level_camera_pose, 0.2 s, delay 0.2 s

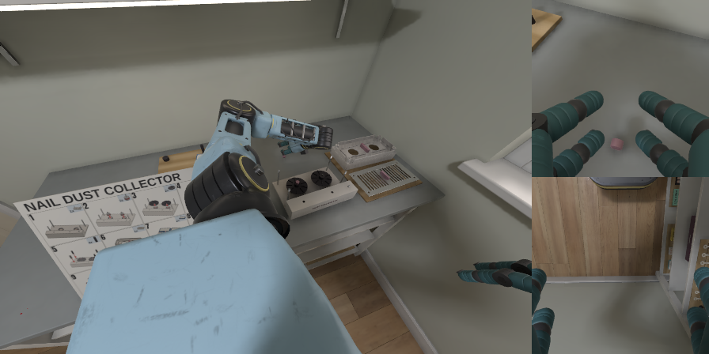R 347 304 8, 0 100 0, -30 0 95, 112, tips 19 -66 131, 19 66 131, -19 66 131, -19 -66 131. L 86 508 633, -48 62 62, 78 -1 62, 27, tips 19 22 131, 19 -21 131, -19 -21 131, -19 21 131. Base. Head 72 49. Camera 578, 0 75 66, 100 0 0
R587576252500600500470500595112t500500500i500500500m500500500r500500500 L521627408452562562578499562027t500500500i500500500m500500500r500500500 B500500500 E500500

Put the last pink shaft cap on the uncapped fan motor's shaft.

L521630408463550578590499543027
